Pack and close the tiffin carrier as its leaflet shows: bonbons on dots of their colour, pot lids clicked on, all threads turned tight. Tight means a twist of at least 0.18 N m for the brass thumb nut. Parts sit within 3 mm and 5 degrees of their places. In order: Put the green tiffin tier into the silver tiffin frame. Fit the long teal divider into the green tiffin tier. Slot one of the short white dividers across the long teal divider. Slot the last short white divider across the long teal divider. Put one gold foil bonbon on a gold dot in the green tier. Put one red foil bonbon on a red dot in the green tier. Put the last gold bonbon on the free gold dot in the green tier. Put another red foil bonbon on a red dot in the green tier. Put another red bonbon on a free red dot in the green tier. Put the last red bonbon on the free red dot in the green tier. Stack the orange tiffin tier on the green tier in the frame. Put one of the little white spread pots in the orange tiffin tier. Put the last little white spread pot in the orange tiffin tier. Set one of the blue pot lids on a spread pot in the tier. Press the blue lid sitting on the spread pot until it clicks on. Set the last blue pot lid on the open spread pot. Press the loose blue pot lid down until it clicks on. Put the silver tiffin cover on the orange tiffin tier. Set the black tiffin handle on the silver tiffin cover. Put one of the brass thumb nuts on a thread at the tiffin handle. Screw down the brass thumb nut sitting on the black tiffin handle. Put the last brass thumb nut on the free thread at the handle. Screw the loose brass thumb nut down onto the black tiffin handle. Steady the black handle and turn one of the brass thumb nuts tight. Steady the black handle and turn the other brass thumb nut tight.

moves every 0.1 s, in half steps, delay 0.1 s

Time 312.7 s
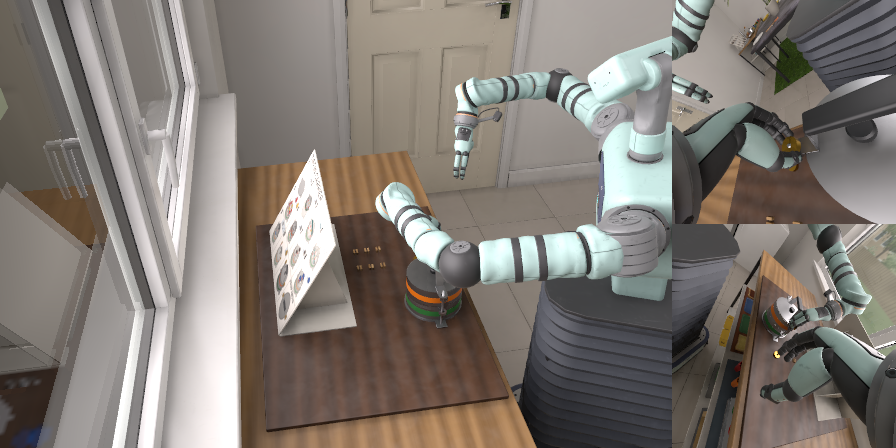C538 R573737611499600500461500408047t513509605i520569606m505569605e648701659 L543759557500600500413500450020t513477605i520445605m505445605e549706481

hold
L502496498t498495499i500501500m500500499
Lt499498500m500500499
Lt500501500i500499500m500499500
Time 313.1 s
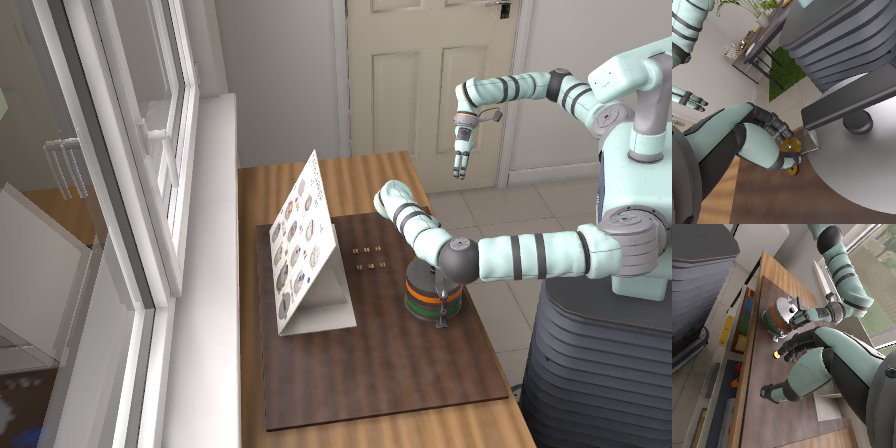C538 R573736611499600500461500408047t513509605i520569606m505569605e648701659 L543759556500600500412500452021t513478605i520444605m505445605e549706481

Li500499500
Lt500502500i500498500m500498501
Lt500502500i500497500m500497500
Lt500504500i500497500m500496500
hold
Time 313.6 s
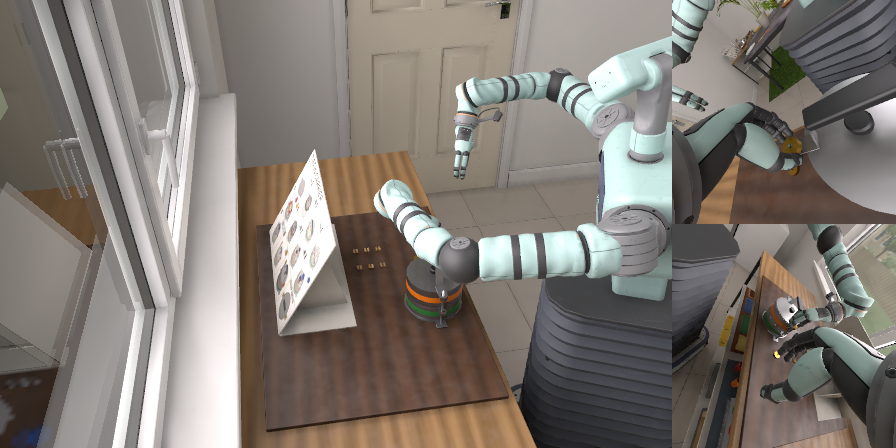C538 R573737611499600500461500408047t513509605i520569606m505569605e648701659 L543758557500600500412500452026t513480605i520442605m505442606e549706481

Lt500502500m500497500
Li500499500
Lm500499500
Lt500499500
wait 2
L502496498
L502484498
L502470496
